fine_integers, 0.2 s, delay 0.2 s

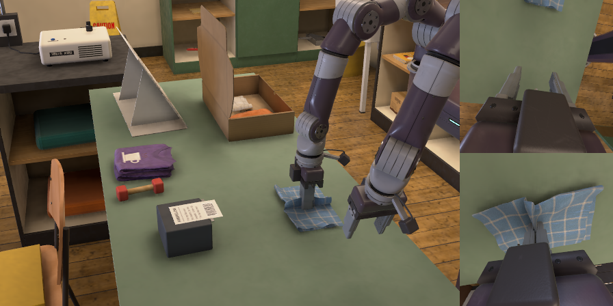R 450 -68 17, 1 -1 -100, -5 -100 1, 6. L 443 231 143, 0 -37 -93, -100 1 -1, 60. Base. Camera 926 1085 815, -20 -86 -47, -97 23 -1
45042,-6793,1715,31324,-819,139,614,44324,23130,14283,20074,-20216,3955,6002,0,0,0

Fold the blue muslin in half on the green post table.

45123,-6736,4028,31316,-818,140,348,44325,23136,14278,20073,-20216,3961,6002,-20,-1,1
